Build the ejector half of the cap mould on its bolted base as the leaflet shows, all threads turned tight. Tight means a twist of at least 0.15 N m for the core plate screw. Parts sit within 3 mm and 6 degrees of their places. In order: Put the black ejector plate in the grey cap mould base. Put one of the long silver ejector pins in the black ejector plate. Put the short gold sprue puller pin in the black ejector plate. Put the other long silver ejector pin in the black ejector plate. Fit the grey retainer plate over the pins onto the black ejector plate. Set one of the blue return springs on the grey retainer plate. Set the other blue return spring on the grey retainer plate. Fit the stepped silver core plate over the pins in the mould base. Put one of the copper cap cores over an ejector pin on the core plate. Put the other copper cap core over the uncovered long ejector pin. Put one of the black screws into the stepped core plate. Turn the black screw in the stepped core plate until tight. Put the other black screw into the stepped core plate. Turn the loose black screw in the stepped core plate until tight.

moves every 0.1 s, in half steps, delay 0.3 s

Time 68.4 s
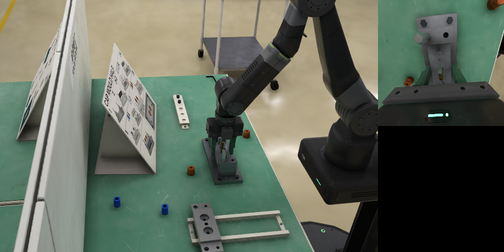C534 R537723535500600500599500516050e581584525

R502496499
hold
hold
hold
R502498499500500500510
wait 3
R503500501
hold
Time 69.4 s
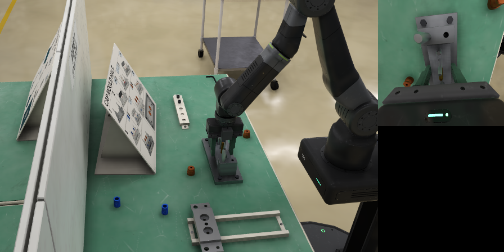C534 R537723535500600500599500516054e581584525

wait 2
R502482499
R500464500500500500478
R496436495
R487418486
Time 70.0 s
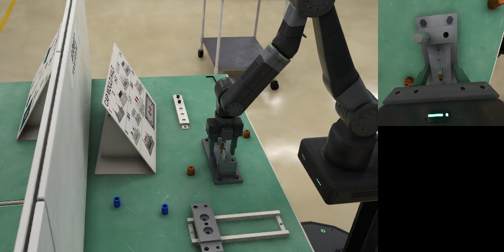C534 R537723535500600500599500516060e581584525

R466422467
R447444449
R434476435
R430500426
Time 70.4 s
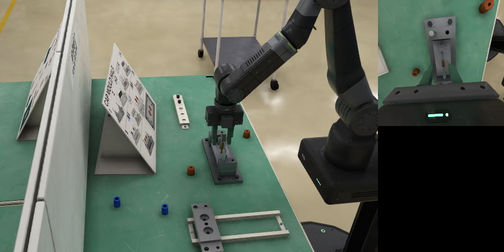C534 R535709533500600500599500516038e591578526

R432516421
R435520419
R439520418
R443520416
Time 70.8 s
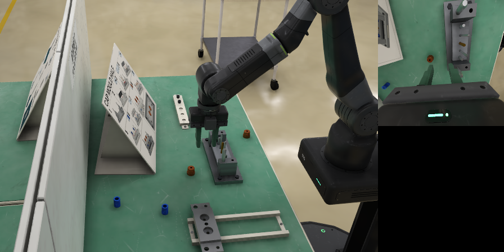C534 R522705521500600500599500516038e588580520

R446522414
R449522411
R451520410
R455520410
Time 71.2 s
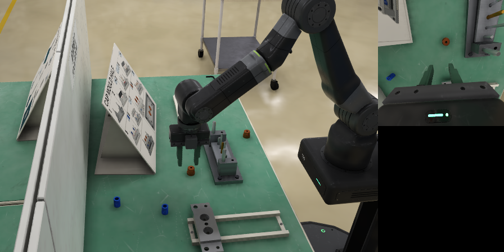C534 R507710501501600500599499516038e577589511

R465524422
R473528435
R483526457
R492522477
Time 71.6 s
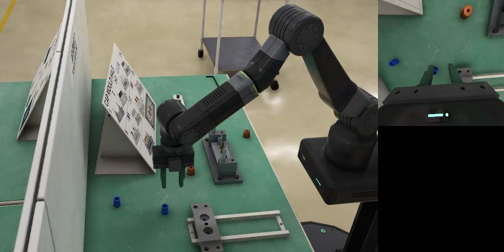C534 R497715482500600500599500516038e570599500

R499510492
R502502499
hold
hold
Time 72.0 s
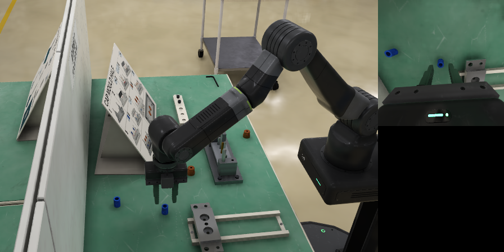C534 R493720474500600500599500516038e566606494

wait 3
R502498504
hold
R501498502
hold
hold
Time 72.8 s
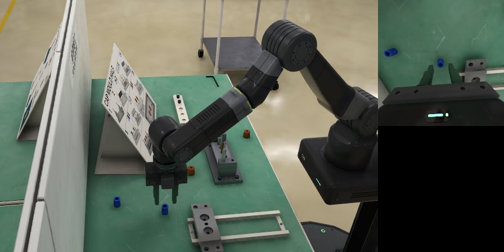C534 R493720474500600500599500516038e565606494

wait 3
R500510500
R500520500
R500530500
R500530500
R503526501
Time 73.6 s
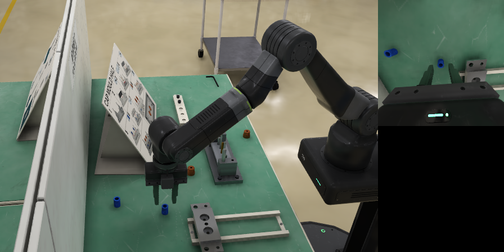C534 R493720474500600500599500516038e565607494

R503514501
R501506502
hold
hold
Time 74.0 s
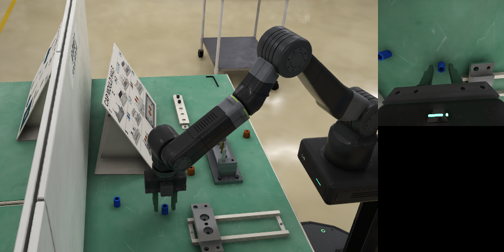C534 R493727474500600500599500516038e563610492

R503498501500500500462
hold
hold
hold
hold
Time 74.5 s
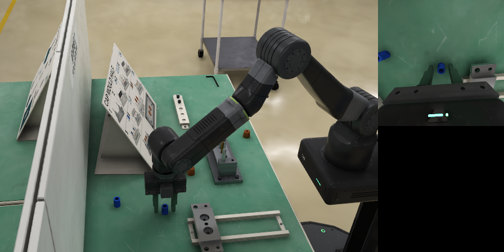C534 R493728474500600500599500516038e562611492

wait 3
R503484503
R508466507
R523448527
R540442546
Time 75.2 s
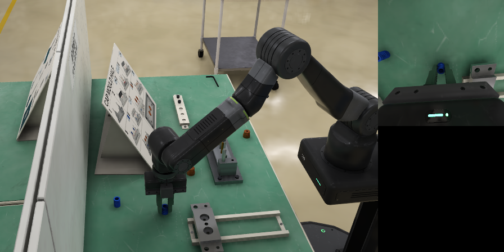C534 R493728473500600500599500516018e563611492

R556446561
R563454568
R566458573
R565458572
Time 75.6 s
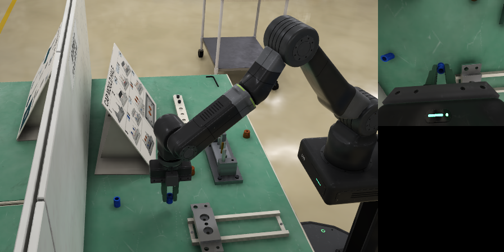C534 R498719479500600500599500516018e568602496

R565458572
R567458571
R567458571
R565458572
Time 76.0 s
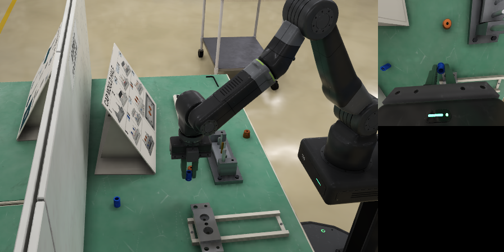C534 R511710493500600500599500516018e579589506

R566462573
R565468572
R563494566
R554522557
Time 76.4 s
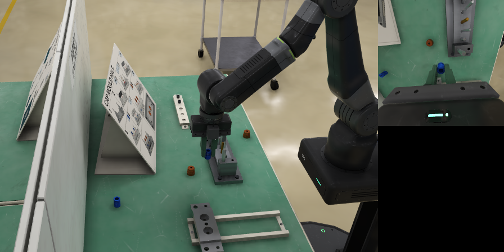C534 R525701508500600499599500516018e592579516

R531548534
R510562513
R502554499
R502534499
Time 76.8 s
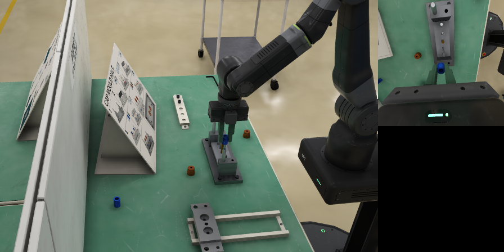C534 R538700522500600499599500516018e601574523

R502514499
hold
hold
hold
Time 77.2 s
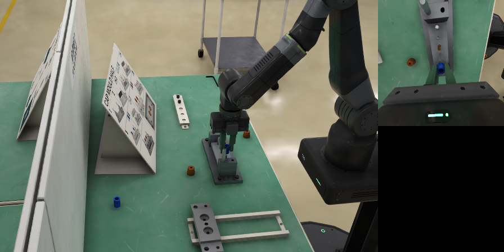C534 R539711524500600500599500516018e594577521

hold
hold
hold
R502500499
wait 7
R501500502
R501504502
R503508501
R503510501
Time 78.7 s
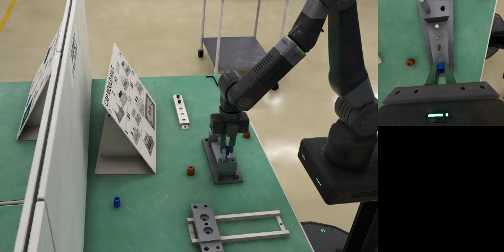C534 R539711523500600500599500516018e593578521

R502508499
R500508500
R502510499
R503510501
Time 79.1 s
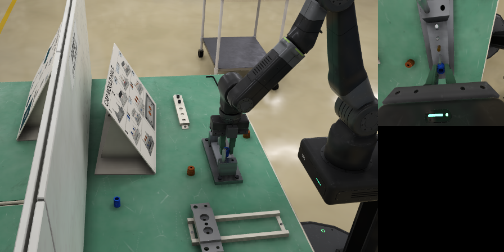C534 R539713524500600500599500516018e592578521

R503508501
R501508502
R500510500
R502510499
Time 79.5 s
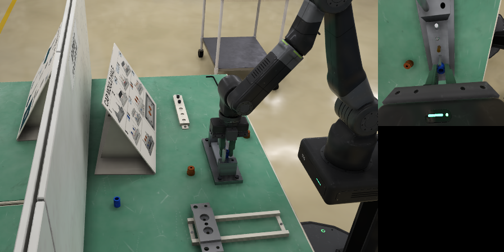C534 R539715524500600500599500516018e590579520

R502508499
R503508501
R501510502
R500508500
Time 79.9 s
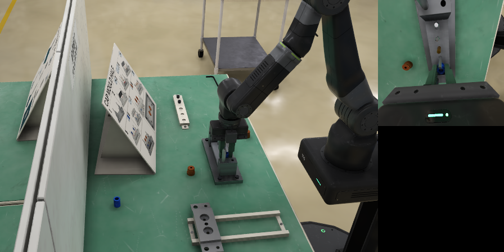C534 R539718524500600500599500516018e588580520

hold
hold
R503498501
hold
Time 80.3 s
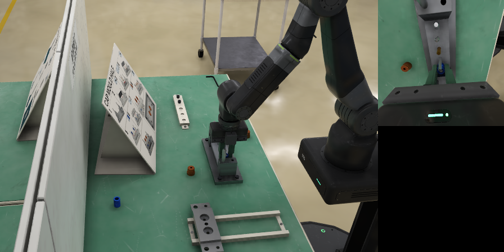C534 R539719524500600500599500516018e587581519

hold
R500500500
R500500500500500500511
hold
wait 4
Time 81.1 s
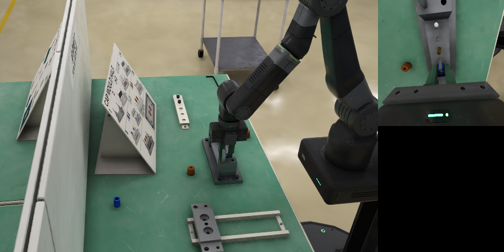C534 R539719524500600500599500516018e587581519

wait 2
R502480499
R502458499
R503426501
R497408497
